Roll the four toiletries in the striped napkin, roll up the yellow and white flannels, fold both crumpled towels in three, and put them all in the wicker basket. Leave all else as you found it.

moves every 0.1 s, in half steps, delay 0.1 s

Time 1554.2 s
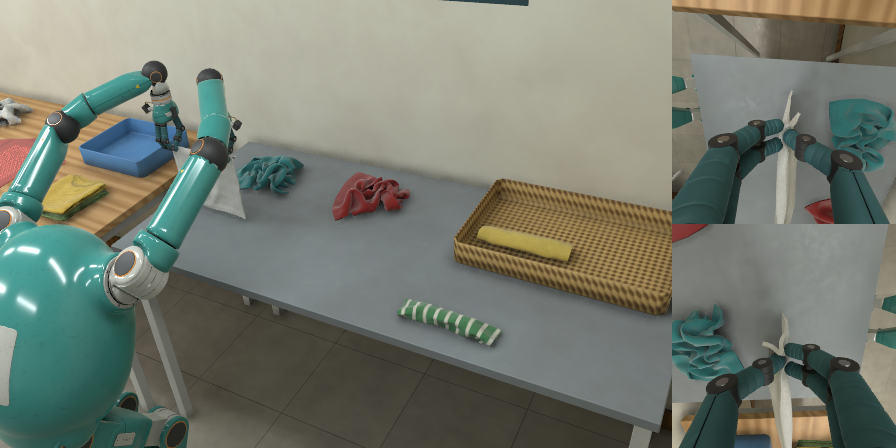C534 R397731687501600500450500414000t500493643i512508645m488507645e406689614 L354730711500600500550500586000t500508643i512492645m488492644e288692683

R485532472499500503500 L483534473498500501500
R484532470497500504500 L482534471496500502500
R484534470496500502500e523500479 L484534470
R484536470496500502500e519500481 L484532470496500502500
R482534471496500502500e520502482 L482534471495500503500e475502504
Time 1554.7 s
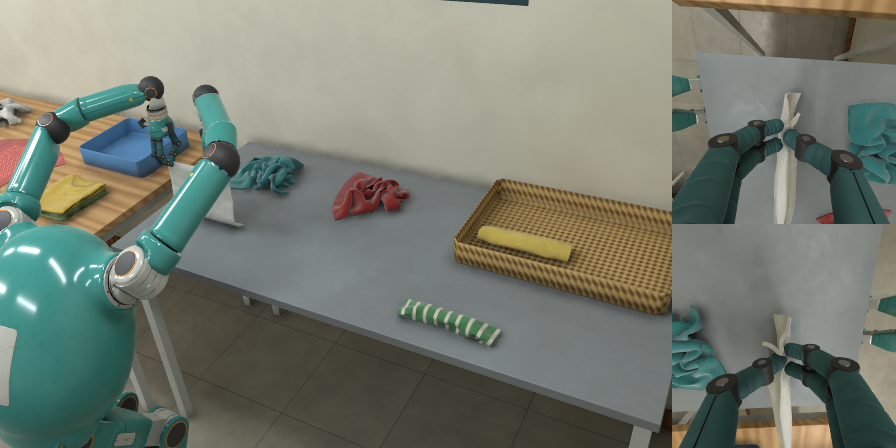C534 R393740679499600498450498413000t500493643i512508645m488507645e414690608 L350739703499600498550502586000t500508643i512492645m488492644e279694687

R484532470496500502500e519506485 L482534471e478502505
R484534470496500502500e517504486 L485534472496500502500
R484536470495500503500 L484534470496500502500
R485534472 L482534471496500502500
R482534471496500502500 L482534471496500502500
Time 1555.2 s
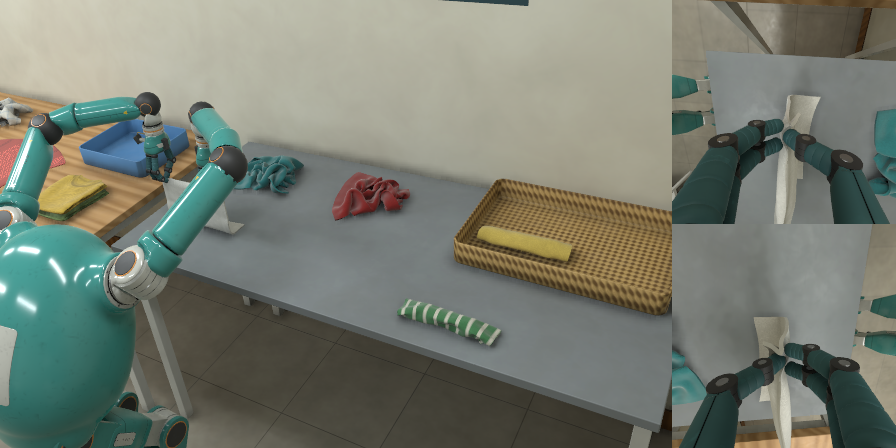C534 R388750671497600495450494414000t500493643i512508645m488508645e418691604 L345749695497600495550506586000t500508643i512492645m488492645e273695689

R482534471496500502500 L483534473496500502500
R484534470496500502500 L485534472495500503500
R485532472495500503500 L485532472495500503500
R486530474494500506500e510506493 L485530472493500504500
R484530475492500507500e507506496 L483530473493500504500
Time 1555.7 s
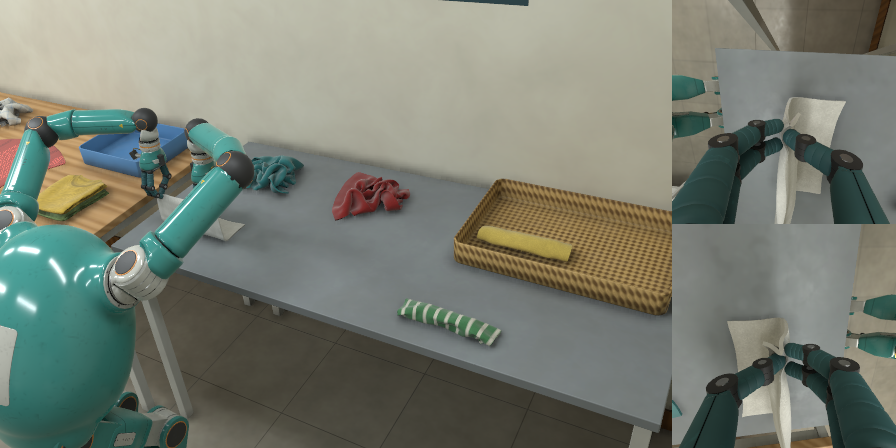C534 R384758663495599491450490414000t500493643i512508645m488508645e422694602 L341757687494599491550511586000t500508643i512491645m488492645e269698690

R486530474493500504500t500518490e506508499 L484532475493500504500
R485530472493500504500e506510499 L484530475491500505500
R485530472491500505500 L485530472491500505500
R486530474491500505500 L485530472493500504500
R484530475493500504500 L486530474493500504500
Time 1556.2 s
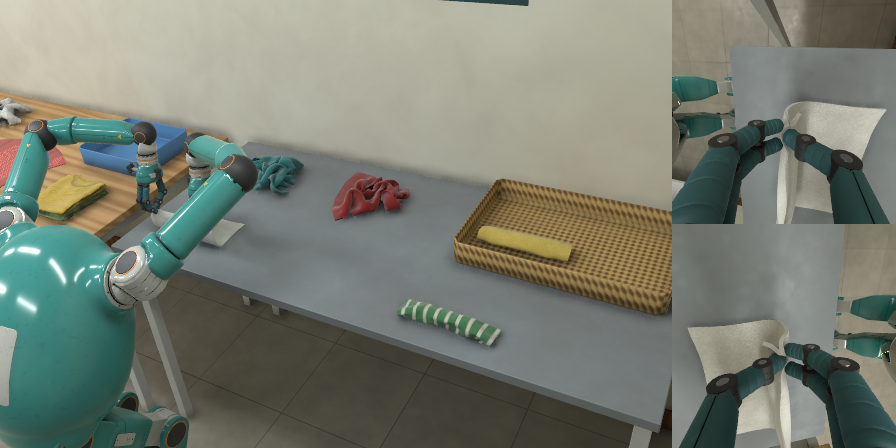C534 R379767656491598484451481415000t500493643i512508645m488508645e424696601 L336766680490598484550519585000t500507642i512491645m488492645e267701692

R484532475493500504500 L484530475491500505500
R487532475489500506500 L485532476489500506500
R491528484483500511500 L491528484482500510500i500516493
R498522496476500515500e495526525 L499524494475500513500
R504518507473500517500e490532535 L504520507472500515500
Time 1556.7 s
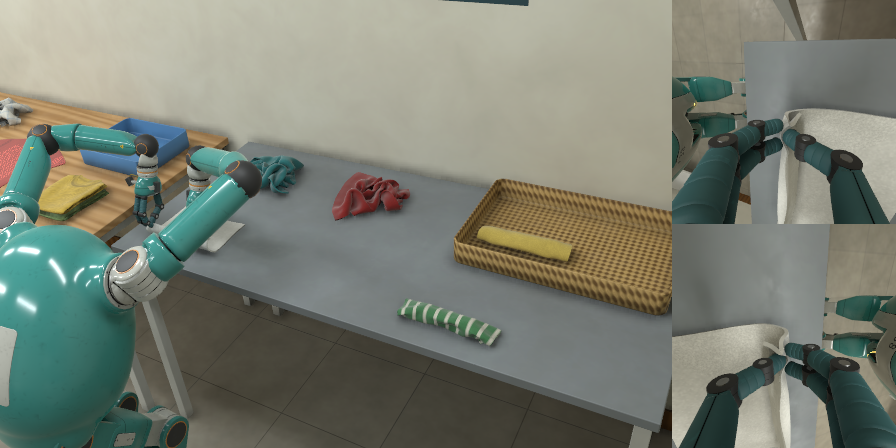C534 R376774650483594471453467418000t500493643i512509645m488508645e425702604 L333773674483594471548534581000t500507642i512491645m488492645e269707694

R507514512470500516500e486534537 L507516512472500515500
R507510512475500513500 L507510512475500513500
R506506511484500509500 L506506511483500511500
R503502505492500507500 L503502505492500507500
hold
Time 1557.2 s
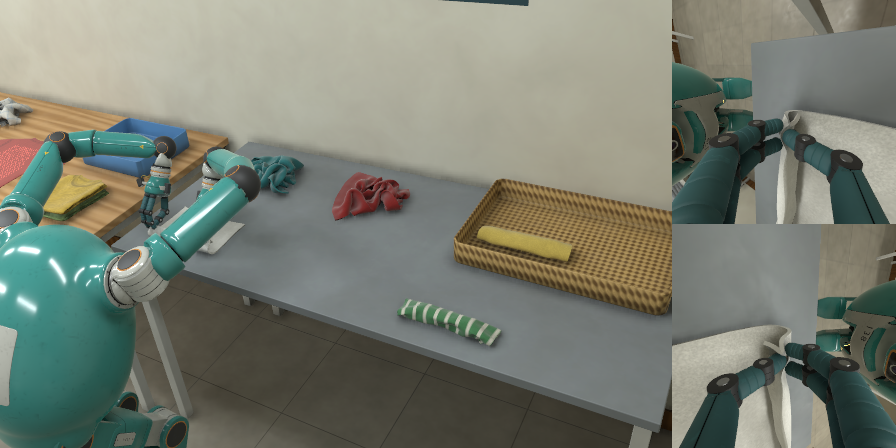C534 R377776653473585454458447427000t500494643i512509645m488508645e422709611 L334775677473585454543553573000t500507642i512491645m488492645e277713695

hold
hold
R501502502494500501500 L500502500495500503500
R501504502487500505500 L501506502486500508500
R502508504479500511500i500484492 L501510502479500511500
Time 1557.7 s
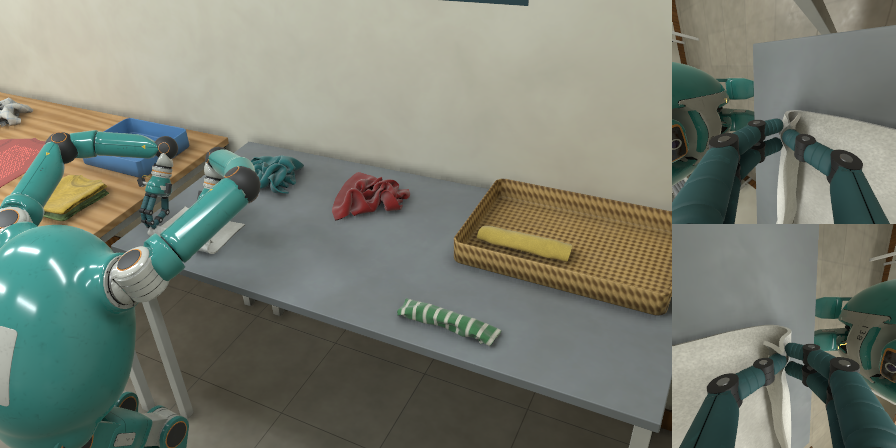C534 R377777653471582450459443429000t500494642i512509645m488508645e421711613 L334776676471582450541558570000t500507642i512491645m488492645e278715695

R502510504475500513500m500484492 L502512504475500513500
R503512505479500511500 L503512505479500511500
R504512507484500509500e484524520 L504510507485500510500
R505508509491500505500 L504506507492500507500
R506504511496500502500 L505504509495500503500
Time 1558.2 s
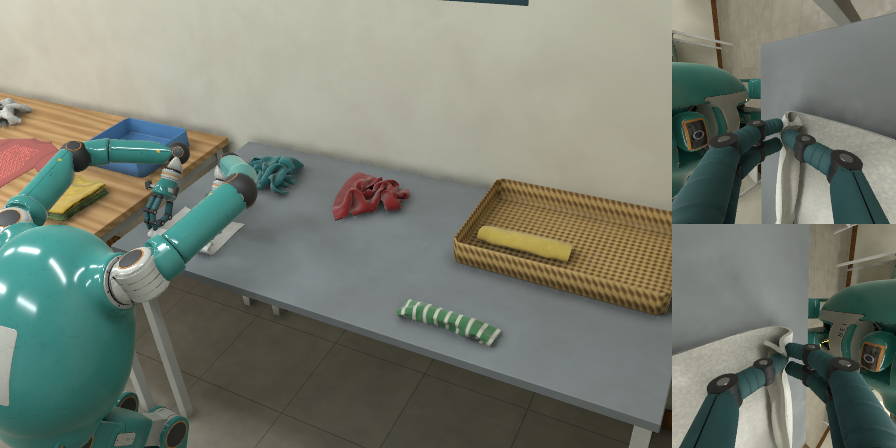C534 R378779654464569438464428440000t500494642i512509645m488508645e417719619 L335778678464569438535572560000t500507642i512491646m488491645e286722695

R507502510498498501500 L506504511
R508504511498500501500 L507504512
R506504511 L507504512
R506504511 L506504511
R505504509 L505504509
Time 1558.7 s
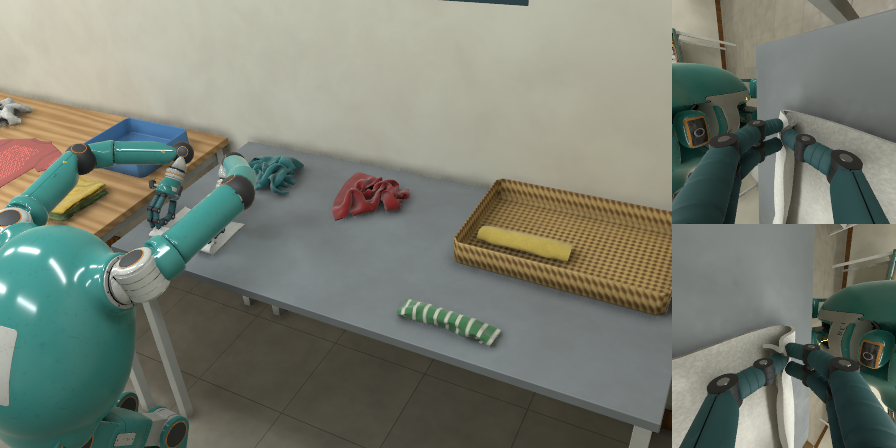C534 R380780657464569437465427441000t500494642i512509645m488508645e415721622 L337779681463568437535573559000t500507642i512491646m488491645e289724694

R503504505 L503504505
R502502504 L502502504
hold
hold
hold
R502500504504500498500 L502500504502500499500
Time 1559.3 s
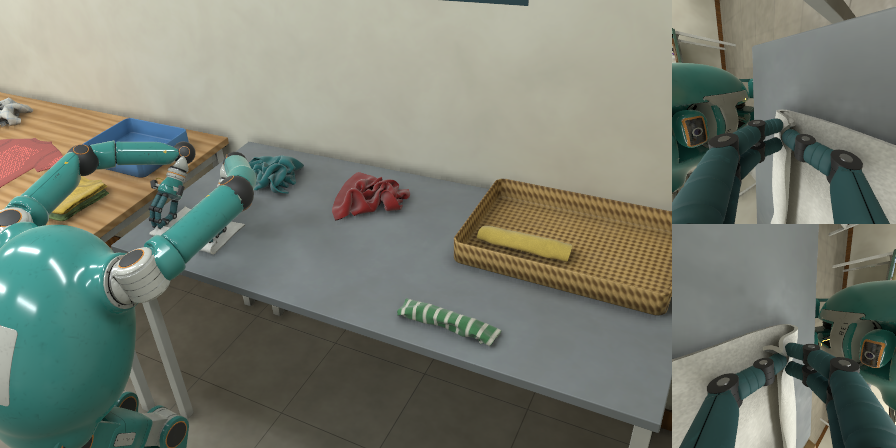C534 R380780658464569437465427441000t500494642i512509645m488508645e414722622 L337779681463568437535573559000t500507642i512491646m488491645e289724694

R503500505505498497500 L504500507505500497500e499490498
Le499490498
R501500502502500499500
hold
R500500500
L500500500502500499500
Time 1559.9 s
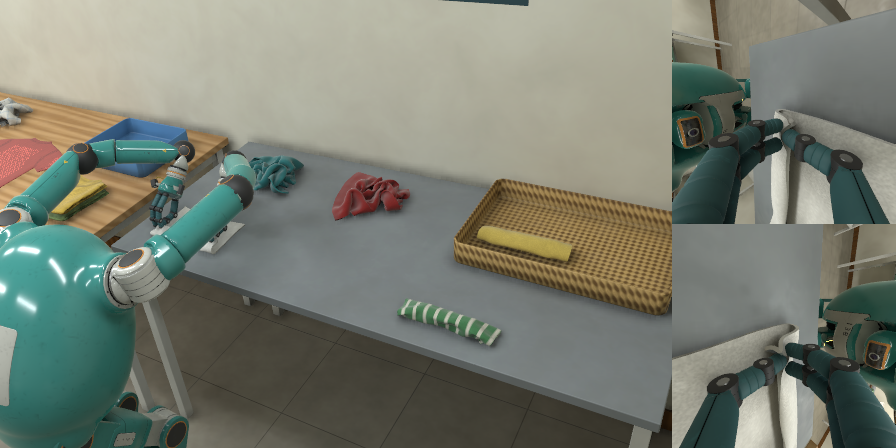C534 R381780659465571439464429439000t500494642i512509645m488508645e414721622 L338779682464570439536571561000t500507642i512491646m488491645e290723694

R500498500505500497500 L500500500507500496500
R500498500512500493500t500515492i500485494m500486494 L501498502512500493500t500485492i500515493m500514494
R501498502519500490500t500510495i500490496m500490496e515468478 L502496504519500490500t500488495i500512495m500511496
R501498502525500487500t500508497i500491497m500491497 L502496504526500486500t500490495i500511495m500510496
R501496502528502485500t500505498i500494498m500495498 L500498504530500484500t500493498i500507497m500507498
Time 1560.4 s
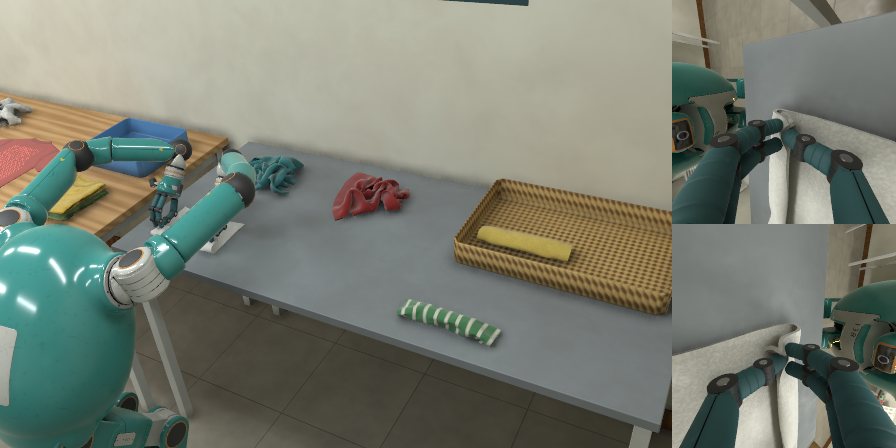C534 R381780659469579447461439432000t500494643i512509646m488508645e418715618 L338779683469579447540561568000t500507643i512491646m488491645e284718694

R501498502528502485500t500496501i500501500m500502500 L502498504528500485500t500502501i500499500m500499500
R502498504525500487500t500491502i500506501m500507501e513468474 L502498504525500487500t500508502i500494501m500494501
R502498504519500490500 L502498504518500488500t500509502i500493501m500493501
R502500504516500491500t500489502i500508501m500508501 L502498504515500490500t500511502i500492501m500492501
R502500504516500491500t500494501i500505500m500505500 L502498504516498491500t500506501i500495500
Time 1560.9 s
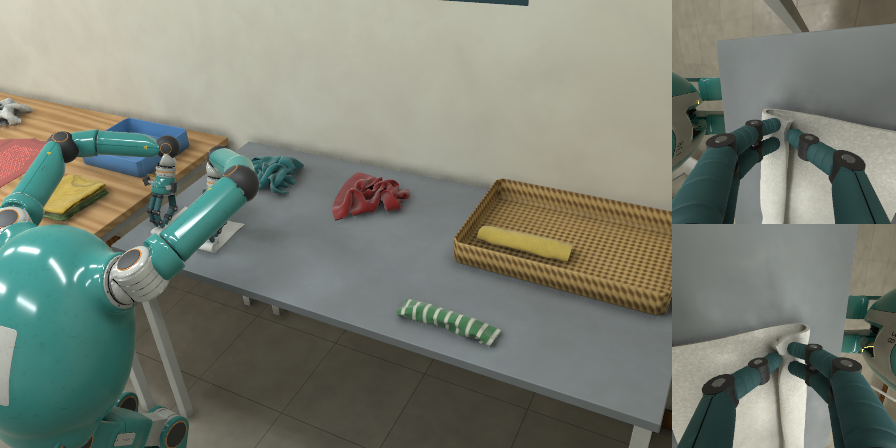C534 R382780660480592466454460420011t500485645i512514647m488514647e421708612 L339779684480592466546539579012t500515645i512486647m488486646e277712695

R502498504516500491500t500495501i500505500m500505500 L502500504516500491500t500505500i500495500m500495500
R502498504515502490500t500497500i500504500m500504500 L502500504516500491500t500503500m500496500
R502500504511502492500t500497500 L502498504512500493500t500503500i500497500
R501500502509500495500i500502500m500502500 L501498502509500495500
hold
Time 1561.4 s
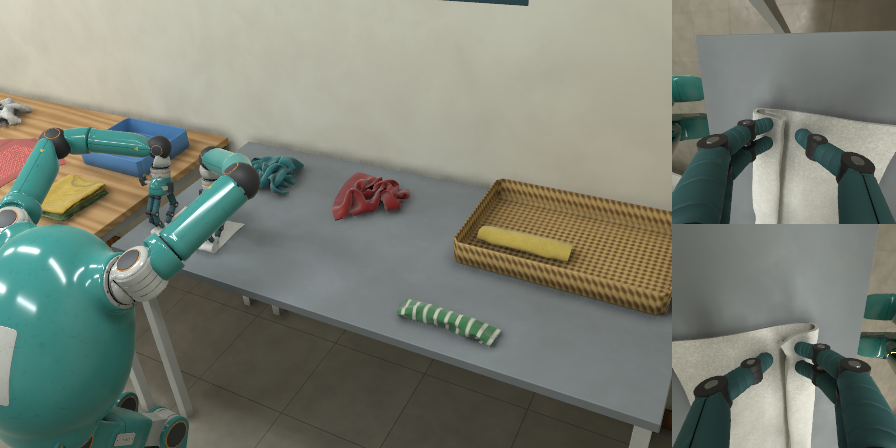C534 R382780662487597478451475417025t500478646i512520647m488520647e423705608 L340779686487597479548525584025t500522645i512480647m488480647e273709694

hold
hold
hold
hold
R503498496504500498500t500499500i500502500m500501500e499488494 L501498497503500496500t500501500i500499500m500498500
R502496492507500496500t500496500i500504500m500504500 L502496495504500495500t500504500i500496500m500496500e494488497
